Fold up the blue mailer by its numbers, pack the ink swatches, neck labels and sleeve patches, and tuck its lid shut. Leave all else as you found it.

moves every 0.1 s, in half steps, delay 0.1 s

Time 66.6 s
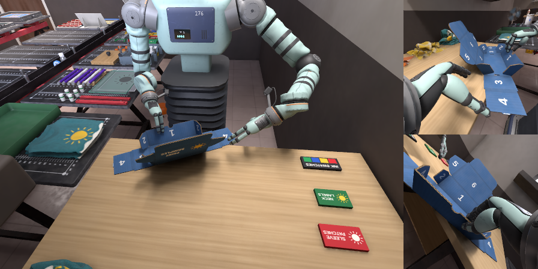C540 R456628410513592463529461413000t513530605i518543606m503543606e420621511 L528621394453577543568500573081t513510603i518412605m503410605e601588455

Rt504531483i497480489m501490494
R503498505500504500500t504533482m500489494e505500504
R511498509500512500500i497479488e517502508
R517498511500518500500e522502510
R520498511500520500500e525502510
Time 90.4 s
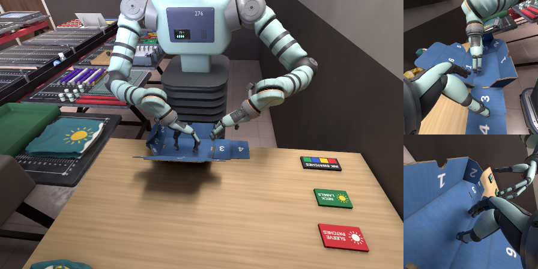C540 R481636391497597474600500490050t513508605i517571605m503571605e409599455 L516619393481593532588502547081t512510603i518412604m503410606e593586443

Ri501501501 L531502499522476510500e517508524
L525516492520478511500
R496516499 L515546478511484509500
Rt502500500i502502501 L503554474510486510500
Ri502502501 L495540483512482514500
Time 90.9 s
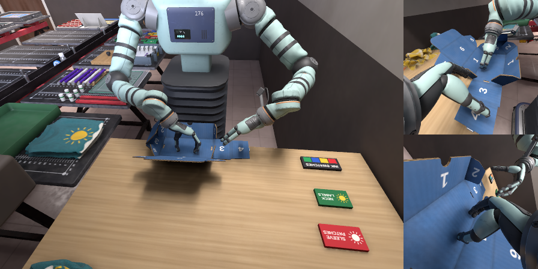C540 R481637392499596474599499490049t511508604i516569605m503571605e409600455 L523624392464584541576501565081t512510603i518412604m503410606e595589449

Rt503500500i503502501 L492522491513478518500
Ri503503501 L491514495514478521500
L491512495514478521500
Ri504503501 L490512497513476518500
L490510497515476520500
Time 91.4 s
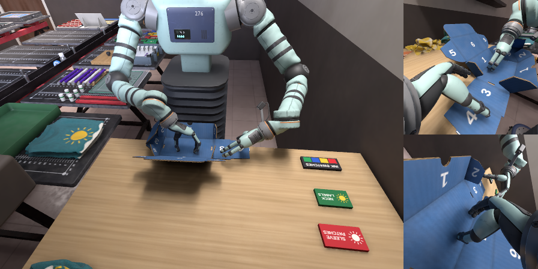C540 R481637392499596474599498490049t512508604i517570605m503571605e409600455 L521631389442569542562504578081t512510603i518412604m503410606e591597453

Ri504503502 L490512497515478520500
Rt503499501 L488512498514478521500
L490512497514476521500
L491510498513478518500
Rt501500500i503506500 L493506499512484514500
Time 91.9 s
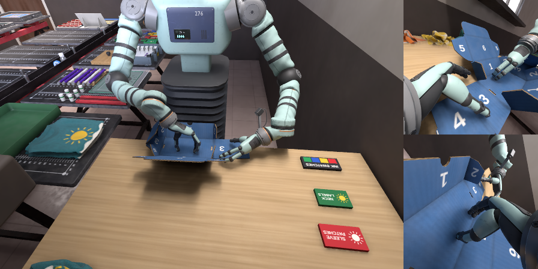C540 R481636391500596474599498490049t513508605i517569606m503571605e409600456 L518634387421550535542502591081t512510603i518412604m503410606e588604460

Rt500507499i501500499m500498500 L496504499508490509500
Rt500516498i500495499m500495500
Rt501521497i500490499m500493499 L500500500
Rt501513499i501491500m500497500 L500500500
Rt501501500i502494500m500501500
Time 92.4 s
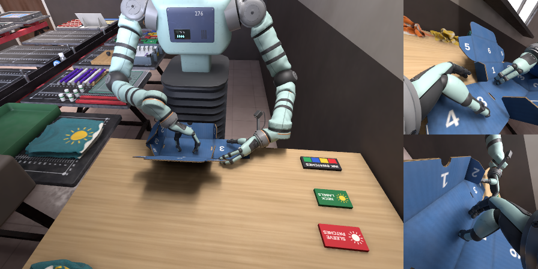C540 R481637392499596474599498490037t512518604i516569605m504566605e409600455 L516635387415542531534500594081t512510603i518412604m503410606e586606463

Rt500492501i502497500m500503500
Rt500490501i502499500m500503500
Rt500489501i502501500m500503500 L494498498
Ri502501501
Rt501490501i502501501 L496498499
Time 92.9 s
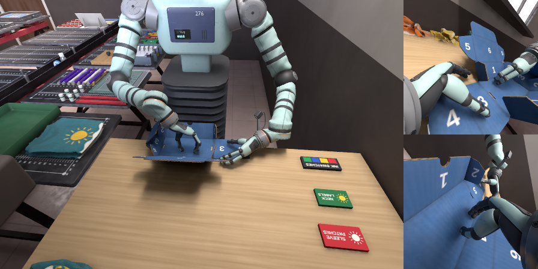C540 R482637392499597474599498490035t512521603i516568604m503568605e409600455 L516635387415542531534500594081t512510603i518412604m503410606e586606462

hold
Rt501493501i502501501
hold
Lt501502499i500497498m500499499
Rt501494501 Lt501508496i500490495m500494497
Lt499515492i500487492m500487492
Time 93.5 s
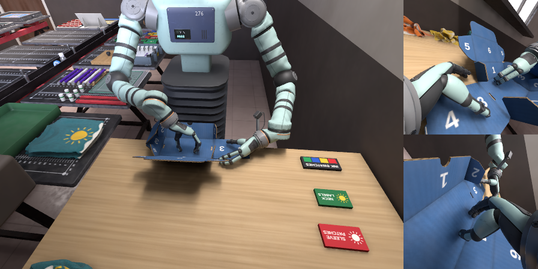C540 R481637392499596474599498490041t512515604i516568604m503569605e409600455 L516635387415542531534500594081t513511603i518411604m503409605e585606462

Lt499518488i500481487m500483488
Lt499514489m500488491
Lt501507493i500490492m500491493
Li500496496
hold
